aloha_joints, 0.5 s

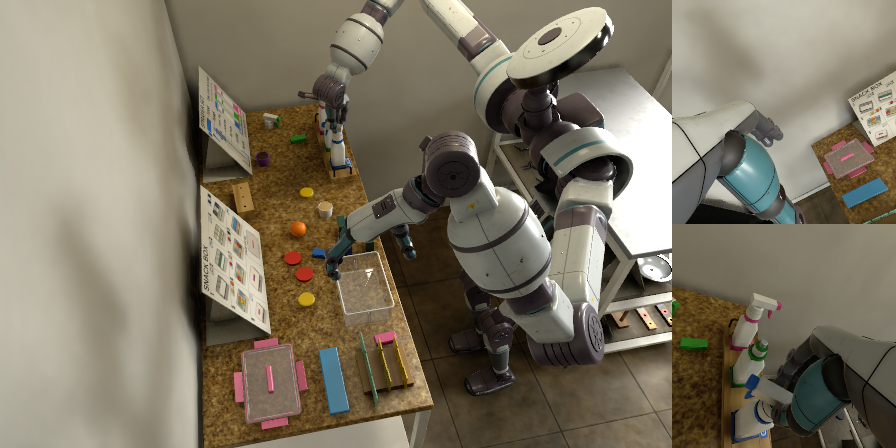R joints -16 128 13 114 -84 87 -17, 530 -519 219, 0 0 -100, -55 -84 0, 18, tips 21 36 153, 33 74 154, 9 75 154. L joints 108 58 -34 96 71 -111 24, 663 447 634, 0 0 -100, -100 0 0, 119, tips 21 14 152, 30 -130 154, 6 -130 154. Torso joints 496. Base. Camera 839 1047 1398, -12 -67 -73, -98 21 -3
[1.887, 1.013, -0.595, 1.673, 1.239, -1.946, 0.420, 1.00, 0.021, 0.014, 0.152, 0.030, -0.130, 0.154, 0.006, -0.130, 0.154, -0.283, 2.234, 0.222, 1.997, -1.469, 1.521, -0.302, 0.15, 0.021, 0.036, 0.153, 0.033, 0.074, 0.154, 0.009, 0.075, 0.154, 0.496, 0.000, 0.000, 0.000]

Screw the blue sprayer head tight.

[1.886, 1.014, -0.595, 1.672, 1.240, -1.945, 0.420, 1.00, 0.021, 0.014, 0.152, 0.030, -0.130, 0.154, 0.006, -0.130, 0.154, -0.394, 2.210, 0.269, 1.695, -0.885, 1.591, 0.316, 0.01, 0.025, 0.073, 0.139, 0.030, 0.056, 0.148, 0.008, 0.058, 0.146, 0.496, 0.000, 0.000, 0.000]
